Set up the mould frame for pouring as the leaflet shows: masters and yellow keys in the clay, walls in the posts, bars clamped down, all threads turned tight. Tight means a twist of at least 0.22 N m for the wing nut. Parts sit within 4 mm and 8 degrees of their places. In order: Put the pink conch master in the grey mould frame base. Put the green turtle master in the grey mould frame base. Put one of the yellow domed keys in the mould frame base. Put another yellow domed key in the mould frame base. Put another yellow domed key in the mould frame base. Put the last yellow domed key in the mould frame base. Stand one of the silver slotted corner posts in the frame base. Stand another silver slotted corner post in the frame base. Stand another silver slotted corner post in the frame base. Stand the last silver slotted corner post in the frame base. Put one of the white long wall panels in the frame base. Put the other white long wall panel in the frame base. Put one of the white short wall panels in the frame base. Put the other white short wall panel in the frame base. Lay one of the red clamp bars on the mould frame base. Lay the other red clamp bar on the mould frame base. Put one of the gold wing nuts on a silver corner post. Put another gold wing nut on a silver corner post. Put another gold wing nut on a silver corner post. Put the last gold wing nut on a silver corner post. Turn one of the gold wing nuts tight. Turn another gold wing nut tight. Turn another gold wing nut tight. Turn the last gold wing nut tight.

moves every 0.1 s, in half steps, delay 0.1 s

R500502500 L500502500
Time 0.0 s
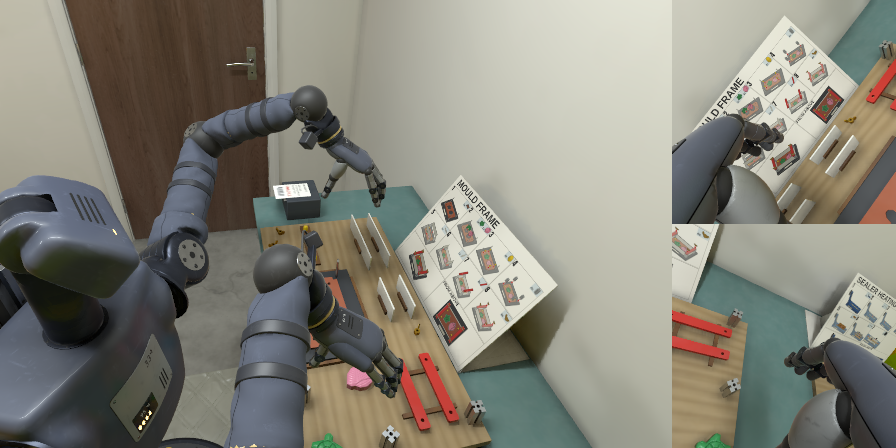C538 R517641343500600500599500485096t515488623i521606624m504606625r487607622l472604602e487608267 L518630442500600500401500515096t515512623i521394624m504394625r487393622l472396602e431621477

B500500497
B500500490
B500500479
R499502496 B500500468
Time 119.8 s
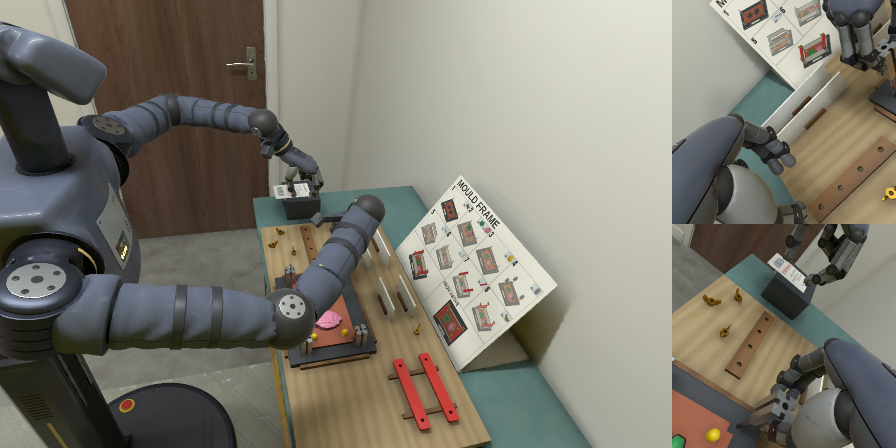C538 R515676452498600503475497597018t515530624i523564625m506563625r490543556l478542551e489633358 L489664495500600500400500498033t515477625i524429625m507429625r490460566l478461559e393627532

R500510500
hold
hold
hold
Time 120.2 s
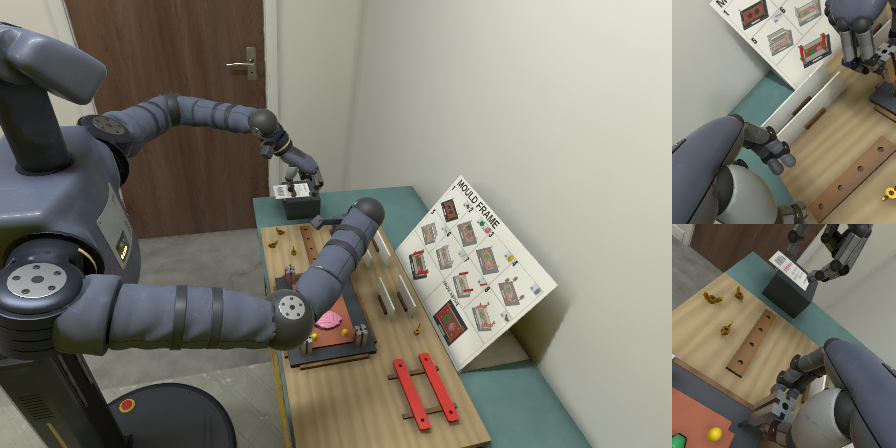C538 R515677452499600503475497597018t515530624i523564625m506563625r490543556l478542551e489634358 L489664495500600500400500498033t515477625i524429625m507429625r490460566l478461559e393627532

R500516500
R500534500
R499548498
R500550500
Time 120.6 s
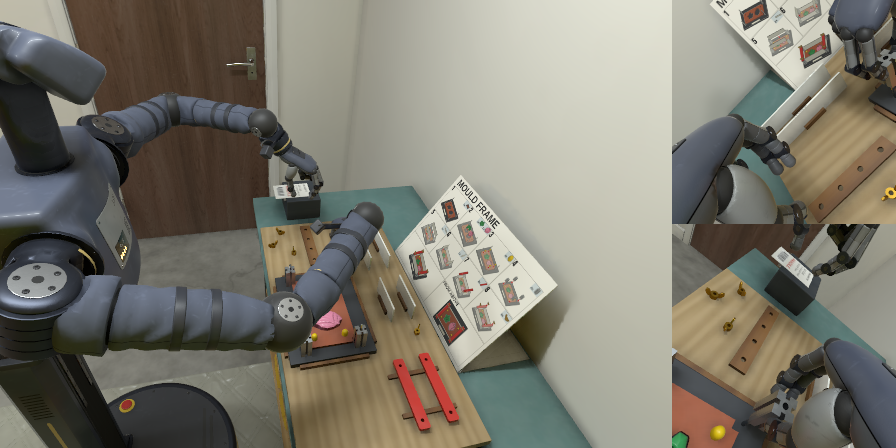C538 R515683452499600503475497597018t515530624i523564625m506564625r490543556l478542551e488637358 L489664495500600500400500498033t515477625i524429625m507429625r490460566l478461559e393627532

R500546500
R500542500
R502530499
R502520499
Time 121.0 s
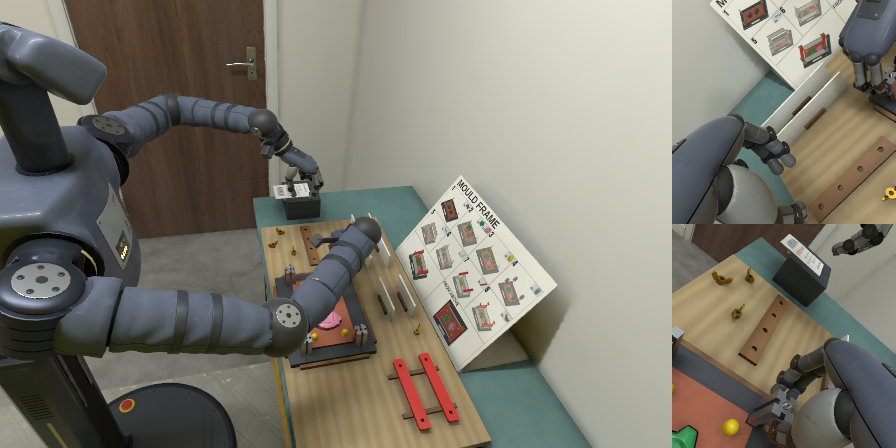C538 R515691452498600503475497597018t515530624i523564625m506564625r490543556l478542551e487641359 L489664495500600500400500498033t515477625i524429625m507429625r490460566l478461559e393627532

hold
R500504500
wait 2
Rt500511497i500494498m500495498 Lt500494500i500505500m500505500
Rt500499500i500499500m500499500
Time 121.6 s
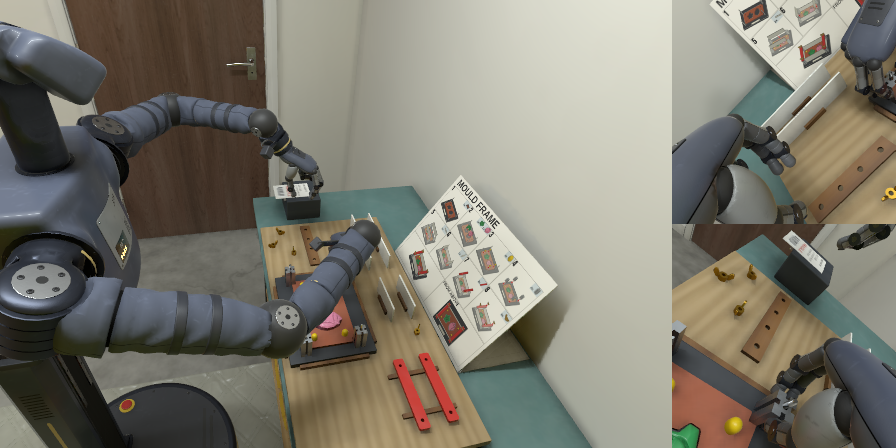C538 R515692452499600503475497597018t515530624i523564625m506564625r490543556l478542551e486641359 L489664495500600500400500498031t515476625i524430626m507430625r490460566l478461559e393627532

Rt500498500i500502500m500501500 Li500506500m500505500
Rt500498500i499503500m500503500 Lt500497499i500502500m500501500
Rt500497500i500504500m500504500 Lt500491498i499505499m499504499r500500498l500500499
Rt500495500i500506500m500506500r500499502l500499501 Lt499500500i500501500m500501500r500500501l501500500
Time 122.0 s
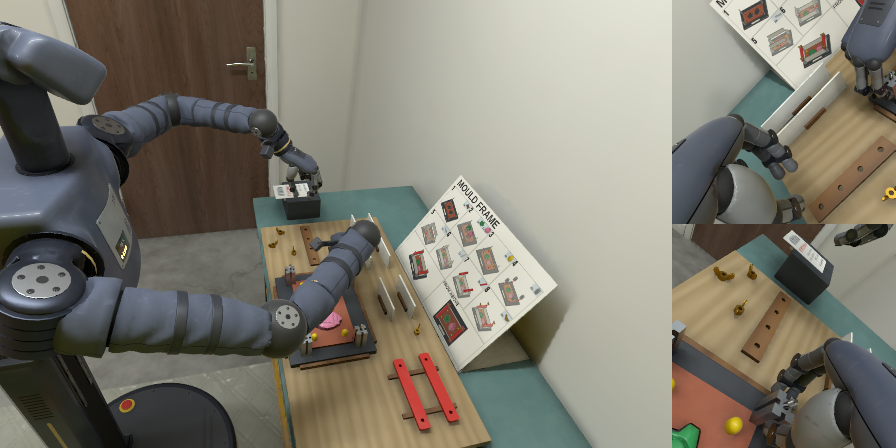C538 R515692452499600503475497597025t515527625i523567626m506567625r490543556l478542551e486642359 L489665495500600500400500498019t515469624i524436625m506435625r490460565l478461559e393627532

Ri501504500r500497503l501497503 Lm500501500r500500501
Rr500499505l501498505 Lt500504501l500500501
Rr500499504 Li500499500
hold
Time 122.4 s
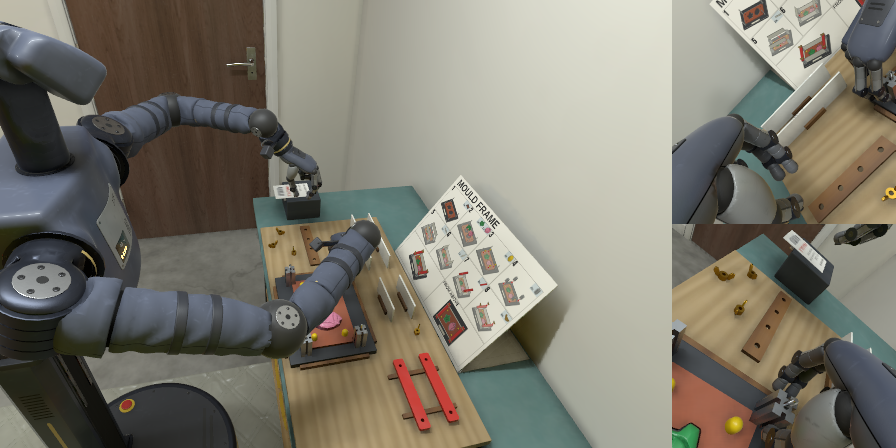C538 R515692452499600503475497597033t515523625i524571626m506571626r490541561l479539555e486642359 L489664495500600500400500498019t515470625i524436625m506436625r490460566l479461560e393627532

R500494500r500500502l500501503 L509504498500498500500
R500478500r500500502 L524506495502496499500
R502466499r500500502l500500503e511474494 L546508491500494497500
R502462499r500500502 L564512489500492497500
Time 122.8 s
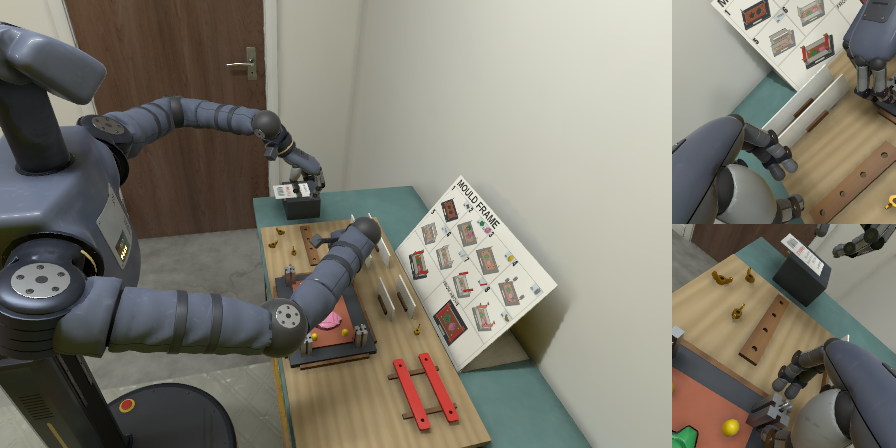C538 R515688452499600503475497597033t515523625i524571626m506571626r490541563l478540558e487639359 L494665494501600500400501495020t515470625i524436625m506436625r490460566l478461560e398629530

R502458496r500500502 L580514487500488497500
R500454493500502500500r500500502 L589516485501486494500
R500450483500506500500 L594516484502486493500
R502448466500512500500 L594518484502486493500
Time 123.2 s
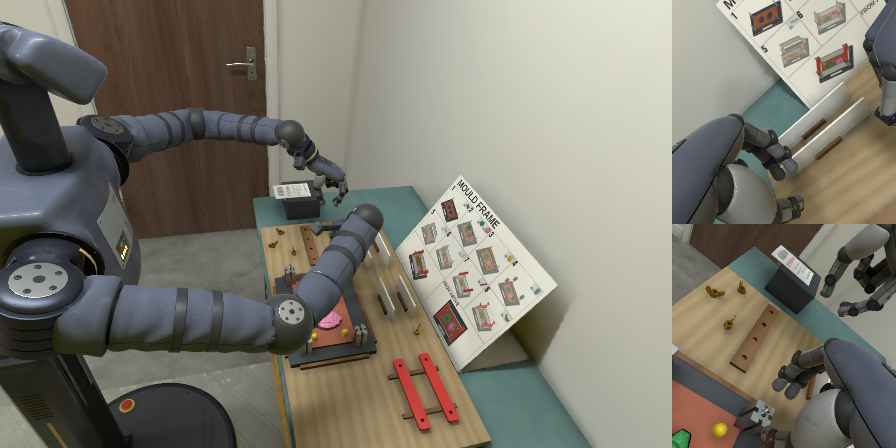C538 R515678450499600503477497597033t515523625i524571626m506571626r490541566l478539559e489634355 L513668491504600500401504486020t515470625i524436625m506436625r490460566l478461560e415635524

R503454445500522500500 L588526484501488494500
R508468421500530500500e512476403 L581538484501488494500
R508480404498536501500e504482389 L563552487502490496500
R508490394498540501500e493488385 L541564491502494496500
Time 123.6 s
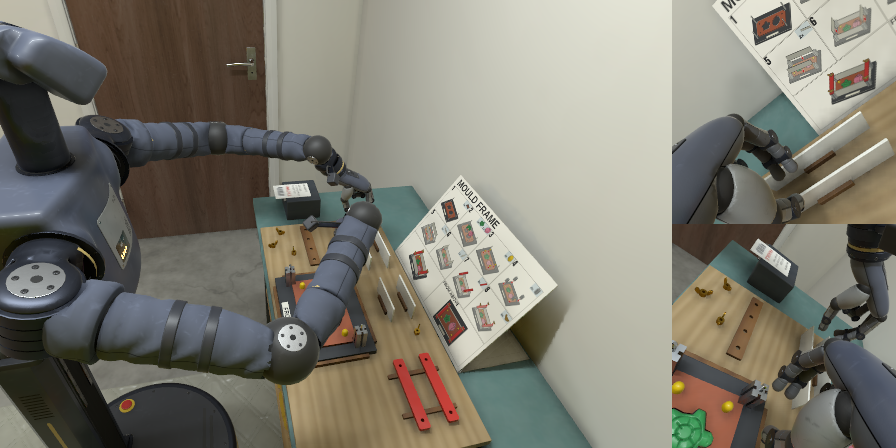C538 R517670434500600503498497600033t515523625i524571626m506571626r490541566l478539559e491630335 L530676488506600501403506478020t515470625i524436625m506436625r490460566l478461560e429640514

R508494391498542501500e483490385 L520562497
R508496391498542501500e475486388 L506548501
R508496391498542501500 L501530502
R511494392498542501500 L500514500
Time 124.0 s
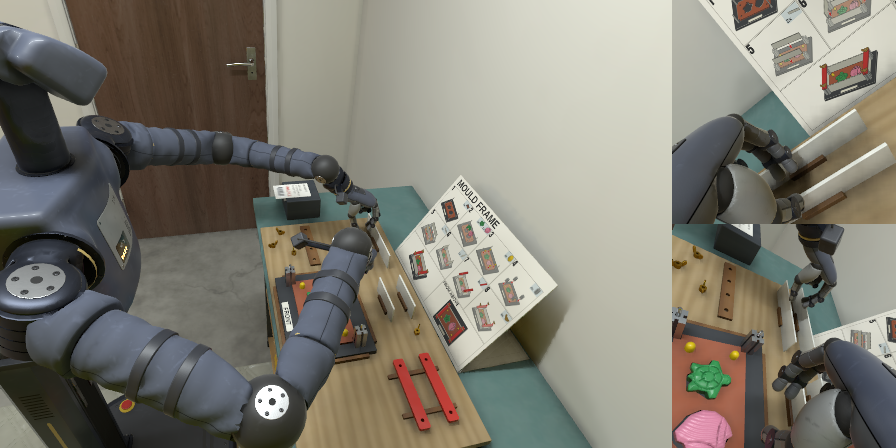C538 R519668410501600502530498595033t515523625i524571626m506571626r490541566l478539559e486628311 L533686488507600502403507477020t515470625i524436625m506436625r490460566l478461560e430644511

R511496392498542501500
R510496390498542501500
R510496390498544501500
R510496390498544501500
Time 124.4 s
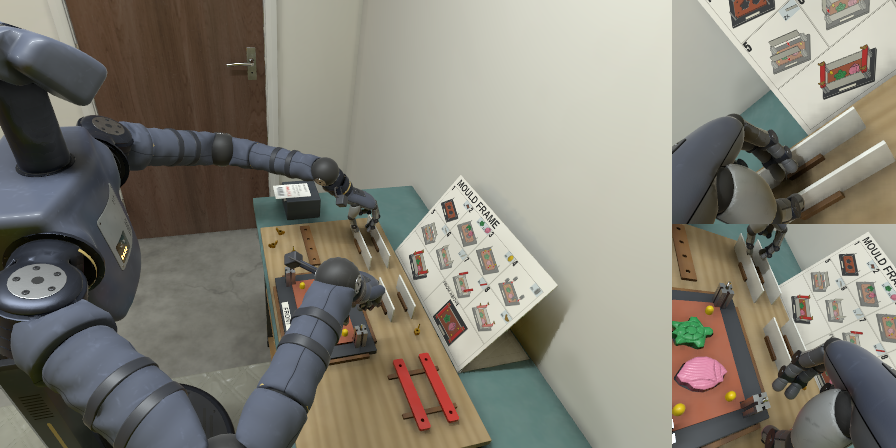C538 R521667386501600502559498581033t515523625i524571626m506571626r490541566l478539559e476626292 L533686487507600502403508477020t515470625i524436625m506436625r490460566l478461560e430644511

R510496390498542501500e443474428
R511496392498542501500
R512494396497540500500
R509496403498538501500
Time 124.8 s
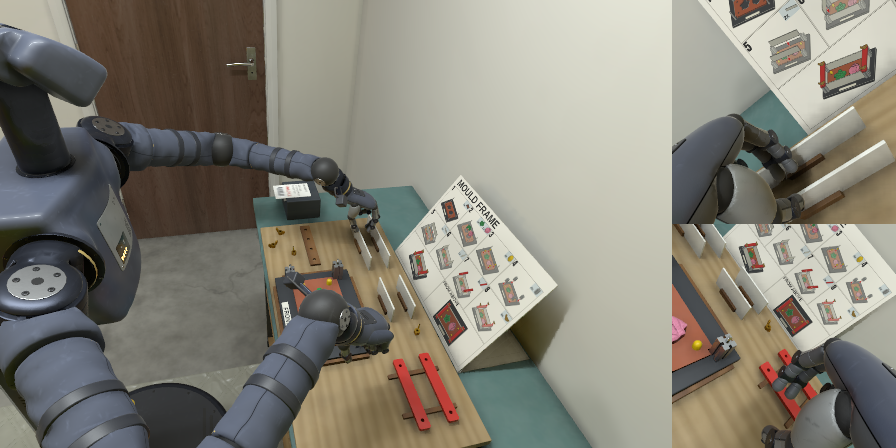C538 R523665363501600501581499558033t515523625i524571626m506571626r490541566l478539559e463622278 L533686487507600502403508477020t515470625i524436625m506436625r490460566l478461560e430645512

R507498420498532501500
R504500442498522501500
R503500465498512501500
R502502486500506500500
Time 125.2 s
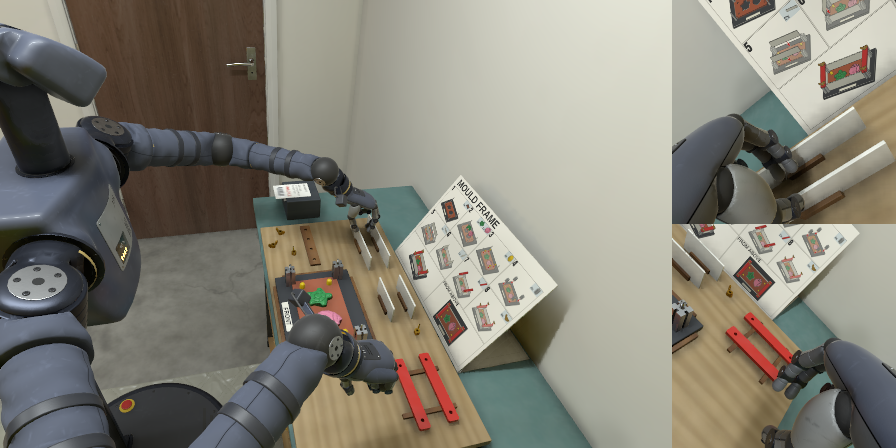C538 R524664349500600500590500543033t515523625i524571626m506571626r490541566l478539559e455620272 L533686487508600502403508477020t515470625i524436625m506436625r490460566l478461560e430645512

hold
hold
R500502500
L500512500t500497499i500501500m500501500
L500530500t500491498i500504499m500503499r500500498l501500498e499502498
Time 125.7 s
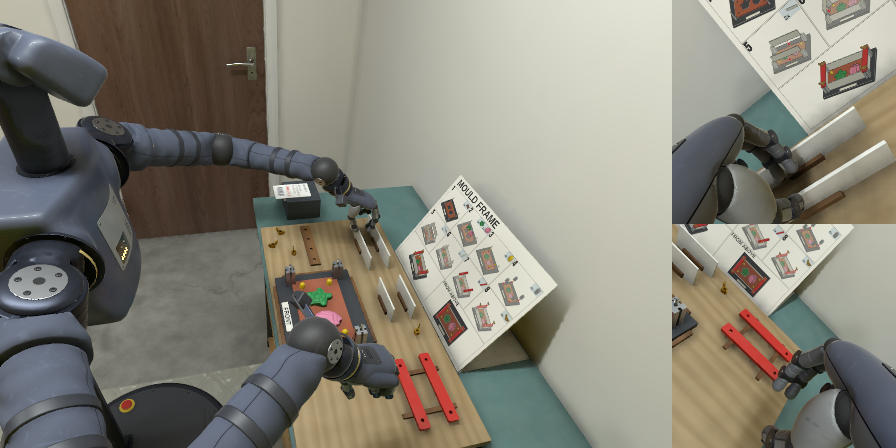C538 R524665349501600500591499542033t515523625i524571626m506571626r490541566l478539559e455620272 L533686487508600502403508477020t515470625i524436625m506436625r490460566l478461560e430645511

L498542501t500497499i500501500m500501500r500500499l501500500
L501540502t501493498i499503499m500503499r500500498l500500498
L500532500t500504501i500499501m500500501r500500501l500500501
hold
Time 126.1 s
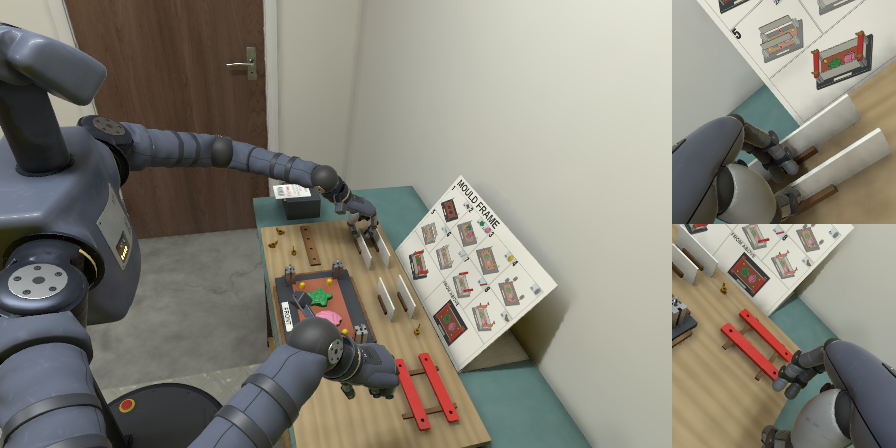C538 R524665349501600500591499542033t515523625i524571626m506571626r490541566l478539559e455620272 L533694488507600502403507477010t516464623i523439625m506438624r490460565l479461559e430647510

hold
hold
L500502500
Lt500496500i500507499m500505500
hold
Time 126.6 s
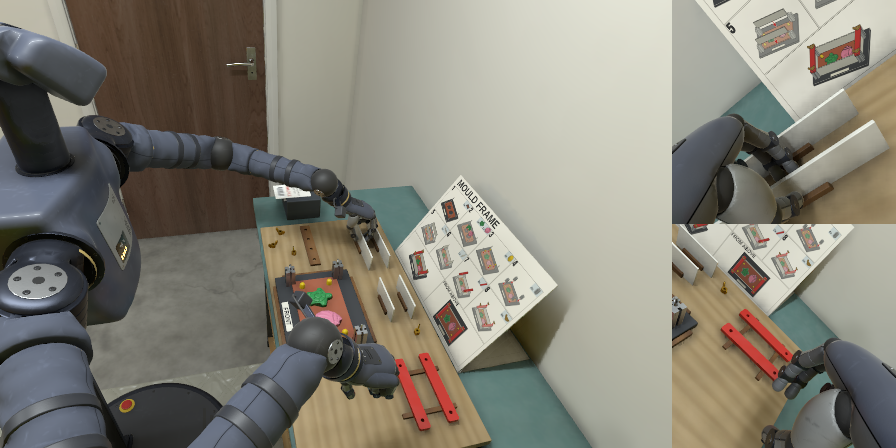C538 R524665349501600500591499542033t515523625i524571626m506571626r490541566l478539559e455620272 L533695488507600502403508477016t515468624i524437626m506438625r490460566l479461560e430647510

Lt500496500i500506500m500506500
Lt500496500i500505500m500506500
Lt500496500i500505500m500506500
Lt500496500i500505500m500505500
